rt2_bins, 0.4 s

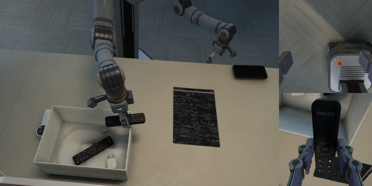R 590 -524 957, 13 6 -99, -84 54 -8, 37. L 503 218 659, -4 0 -100, 0 -100 0, 106. Camera 908 -734 1704, -41 36 -84, 65 76 1

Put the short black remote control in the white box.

0 80 73 124 129 125 141 188 128 128 128 128 128 128 0
